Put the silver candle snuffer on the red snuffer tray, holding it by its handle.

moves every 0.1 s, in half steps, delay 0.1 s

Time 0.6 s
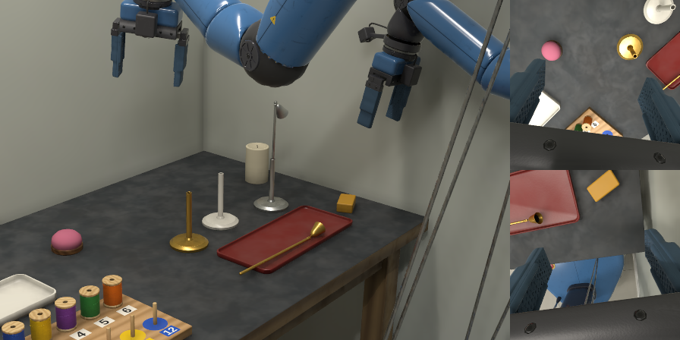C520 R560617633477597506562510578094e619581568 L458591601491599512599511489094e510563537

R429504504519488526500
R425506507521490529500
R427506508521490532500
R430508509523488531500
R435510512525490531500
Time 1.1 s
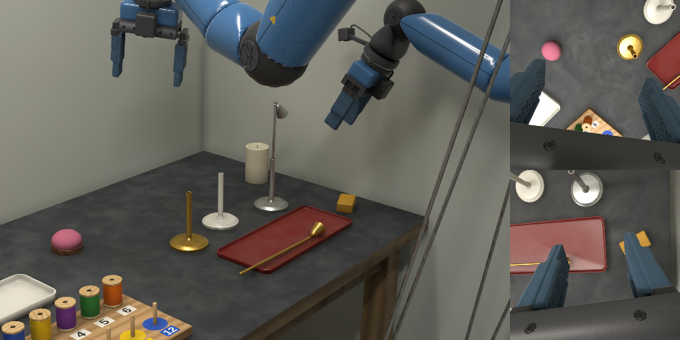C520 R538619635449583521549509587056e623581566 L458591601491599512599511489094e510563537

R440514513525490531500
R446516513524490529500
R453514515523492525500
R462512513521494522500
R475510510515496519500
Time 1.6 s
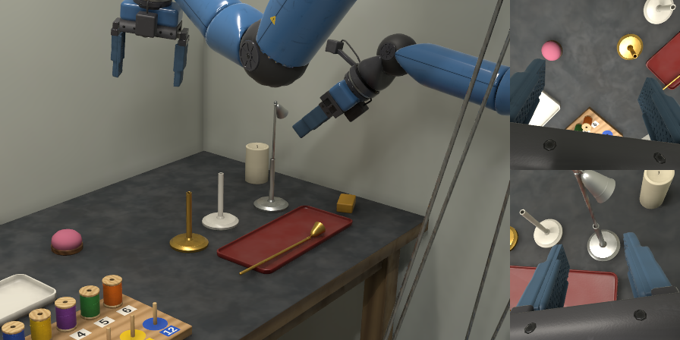C520 R525623638430565530541502591056e625580566 L458591601491599512599511489094e510563537

R485508507510498512500
hold
R498500501
R500500500501500502500
hold
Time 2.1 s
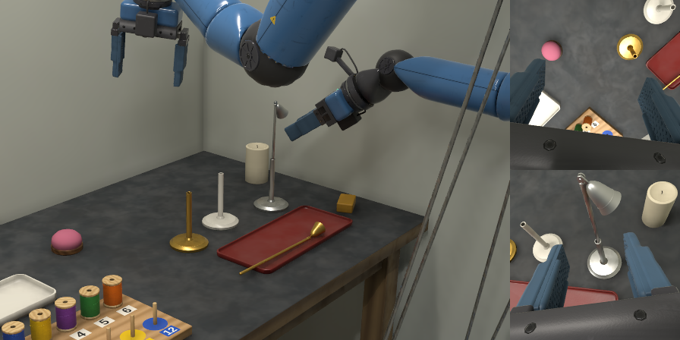C520 R523624639426559533541500591056e625580566 L458591601491599512599511489094e510563537

hold
R500500500
R495506504
R488512507
R478520511
R470528514500500500468
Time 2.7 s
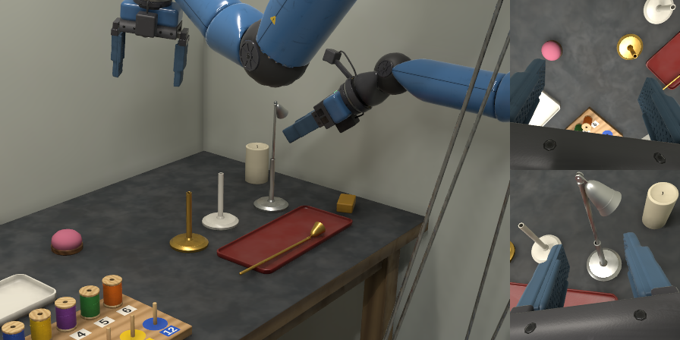C520 R522626640426559533541500591056e623581568 L458591601491599512599511489094e510563537

R469526515
R472522513
R479516509
R487510506
R494506502
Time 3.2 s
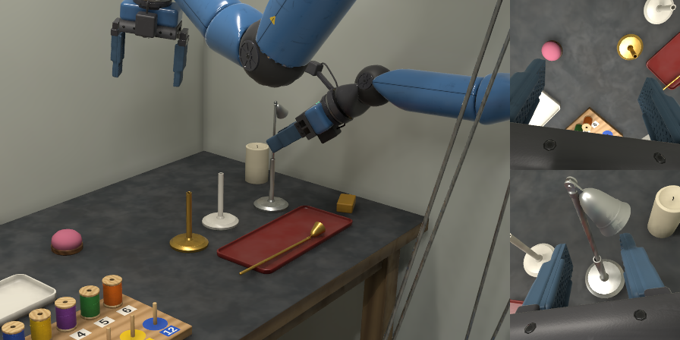C520 R514633644426559533541500591027e617582574 L458591601491599512599511489094e510563537

hold
hold
R500498500500500500476
hold
hold
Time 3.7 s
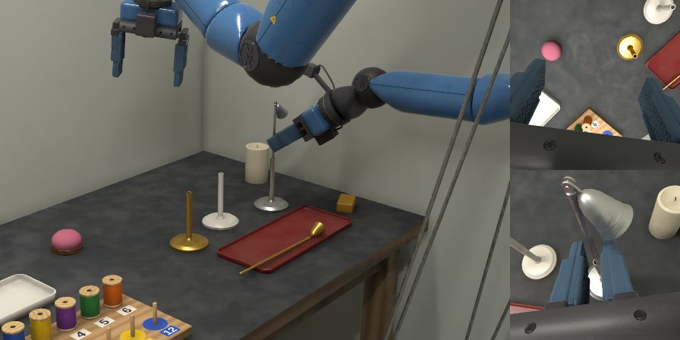C520 R514633644426559533541500591004e617582574 L458591601491599512599511489094e510563537

hold
hold
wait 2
R500490500
R500476500
R502458499
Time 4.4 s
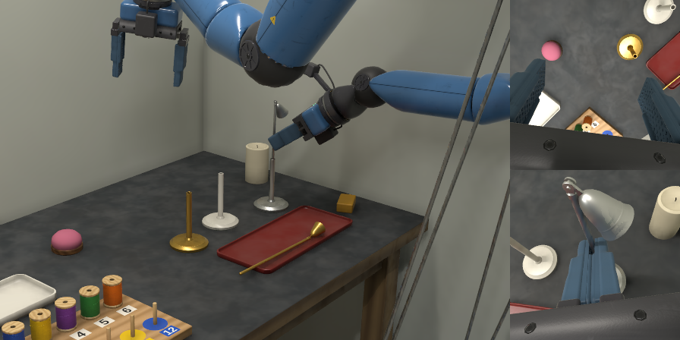C520 R513630644426559533541500591003e617582574 L458591601491599512599511489094e510563537

R502442499
R500430500
R500426500
R500426497500500497500
R501430494503498495500
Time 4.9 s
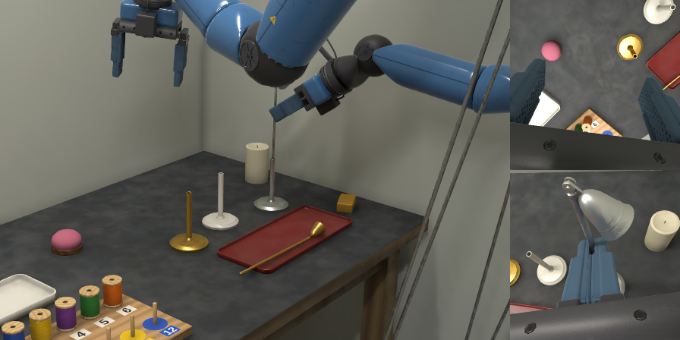C520 R514612644427559533541500591003e618582573 L458591601491599512599511489094e510563537

R501452489511494485500
R500478482517492476500
R499494477518490472500
R501502476519490469500
R501506476517488468500
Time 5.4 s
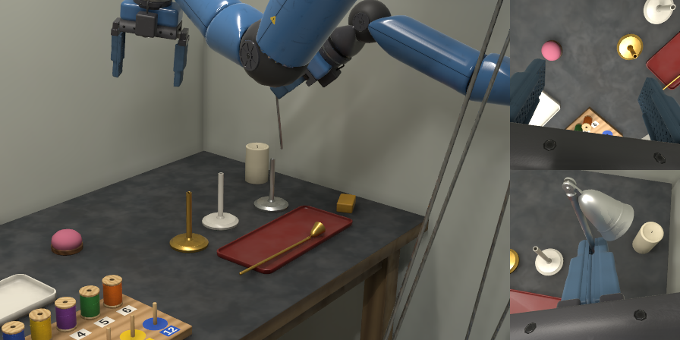C520 R514606639436568537533481593003e616582575 L458591601491599512599511489094e510563537

R503508475516488469500
R504512473514488470500
R503516472513486469500
R502520470512486467500
R502520467512486467500
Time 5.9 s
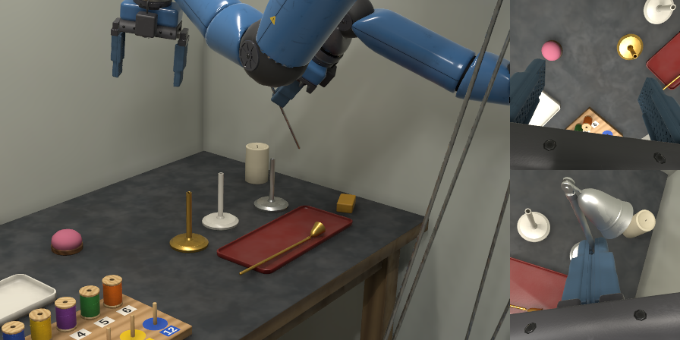C520 R515610631456580541510458590003e613582577 L458591601491599512599511489094e510563537

R502522467512484467500
R502526467509484467500
R503528466507484468500
R503530466507484468500
R503532466506484467500
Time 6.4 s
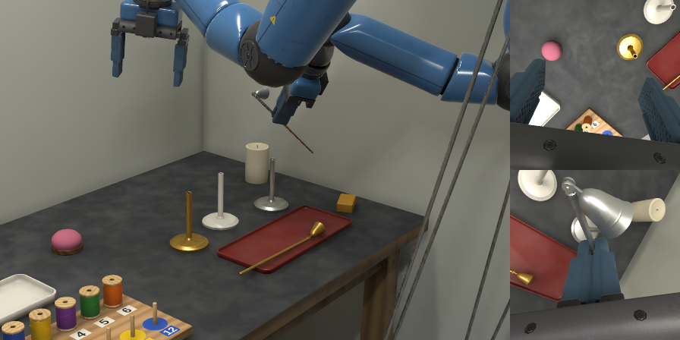C520 R516616623473586544485451586004e607582579 L458591601491599512599511489094e510563537

R502532467505484468500
R502536467502482467500
R502538467502482467500
R503540469499484467500
R503540472499484467500
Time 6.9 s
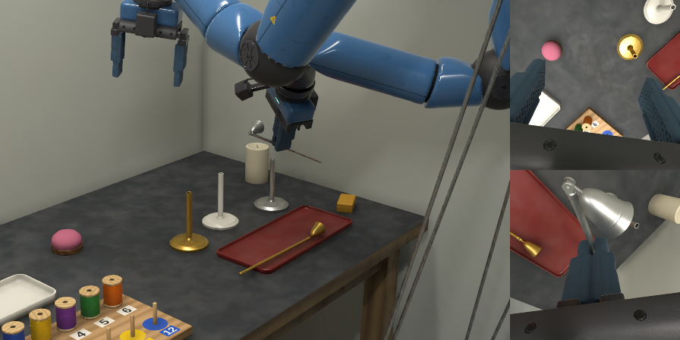C520 R516626614494589545456457579004e598581579 L458591601491599512599511489094e510563537

R501540473499482467500
R501542473497482468500
R503544475495482468500
R502544477493482467500
R502546480492484468500
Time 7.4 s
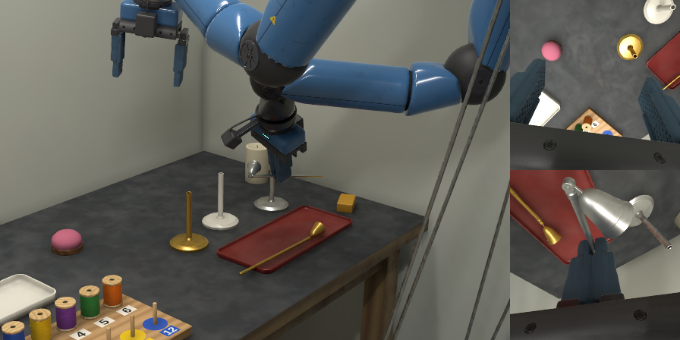C520 R517639607515589544433476570004e586578578 L458591601491599512599511489094e510563537

R502548483492486471500
R500550487493486475500
R500550490495488481500
R501540494495494488500
R500526497496498495500
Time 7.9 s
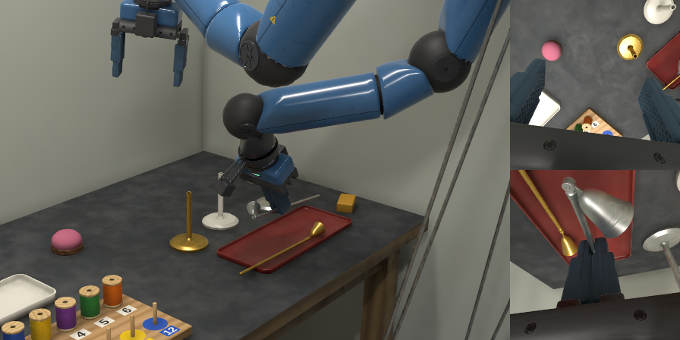C520 R517652603531585542421498562004e573573578 L458591601491599512599511489094e510563537

R502512499
R502502499500498500500
hold
R500498500500500500500
R500500500
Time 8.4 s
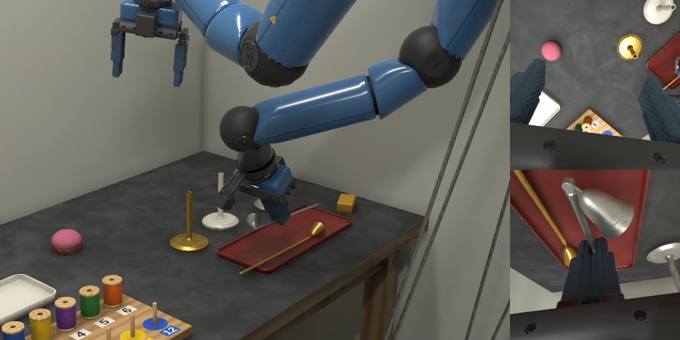C520 R517655603532585541421500561004e572573578 L458591601491599512599511489094e510563537

R498506501
R498512501
R498518501500502500500
R497524500
R497522500
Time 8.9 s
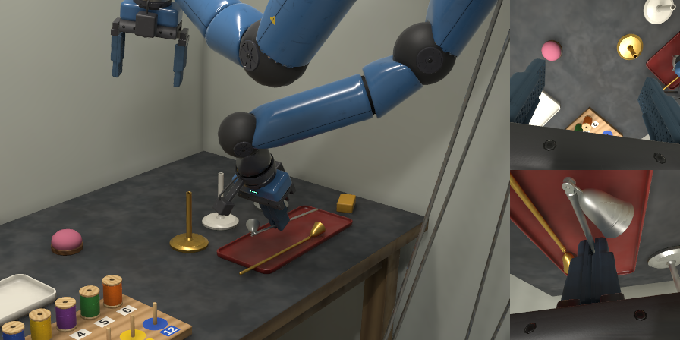C520 R517659604532585541421500562004e568571578 L458591601491599512599511489094e510563537

R500516500
R502512499
R500508500
hold
hold
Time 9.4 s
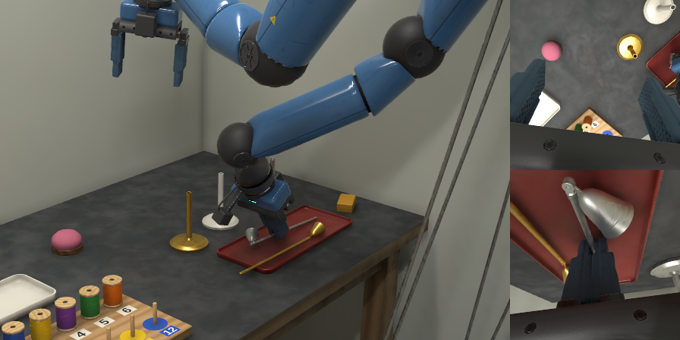C520 R517662604532585541421500562004e565569578 L458591601491599512599511489094e510563537

R500502500498500501516
hold
hold
hold
hold
hold
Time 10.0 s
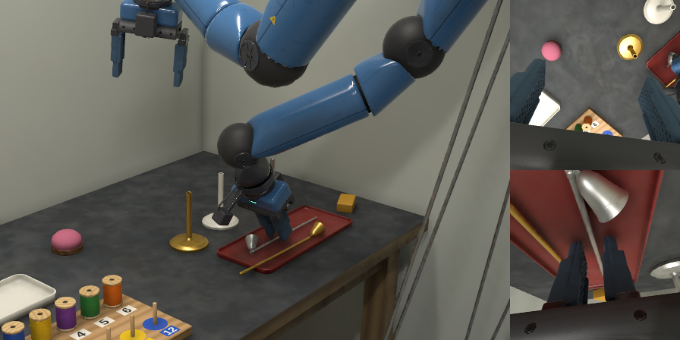C520 R517662604532586541421500562020e566569578 L458591601491599512599511489094e510563537

R500498500
R500490500
R500482500
R501466502501500502500
R503448503503500503536
R505432509503500510500
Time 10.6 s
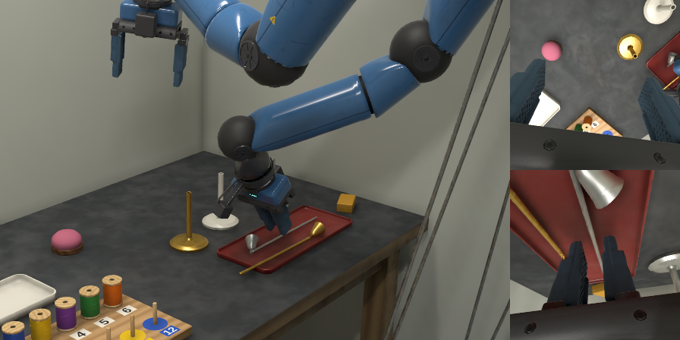C520 R517656604531586541421499562020e572573578 L458591601491599512599510489094e510563537

R509422514507500518500
R512416518508500522500
R515416524509500524500
R513428525506500521500
R512444524505502519500
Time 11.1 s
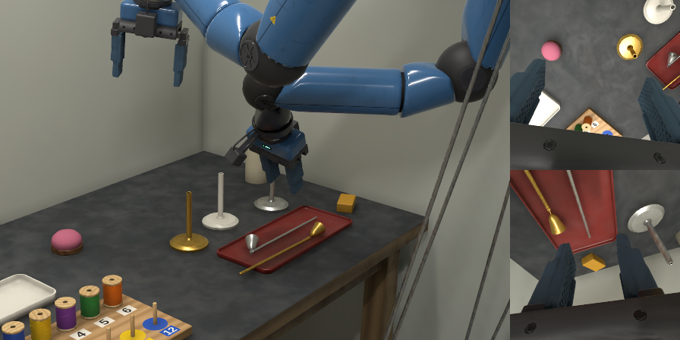C520 R520633609513588546423480561056e592580579 L458591601491599512599511489094e510563537

R508462516506502513500
R506476511504500507500
R502488506
hold
hold
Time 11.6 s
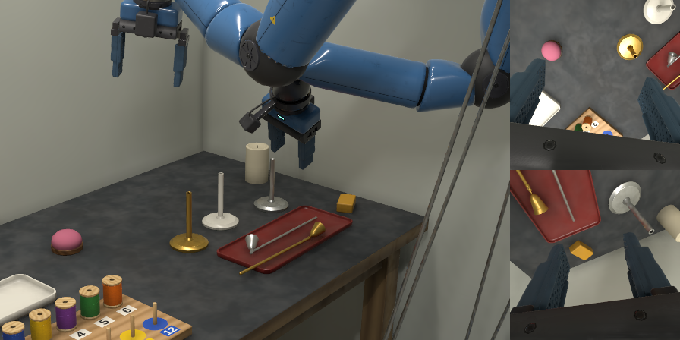C520 R521627612507588548425473561056e597581579 L458591601491599512599511489094e510563537

hold
hold
hold
hold
hold
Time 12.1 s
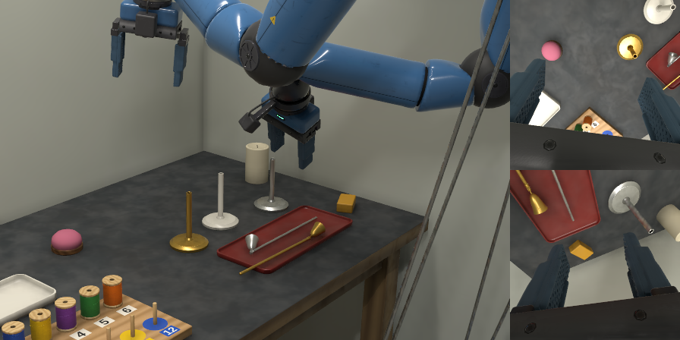C520 R521627612507588548425473561056e596581579 L458591601491599512599511489094e510563537

hold
hold
hold
hold
hold
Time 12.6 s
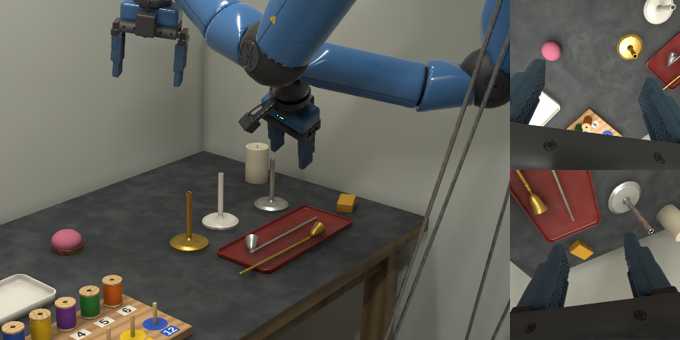C520 R521627612507588548425473561056e596581579 L458591601491599512599511489094e510563537

done
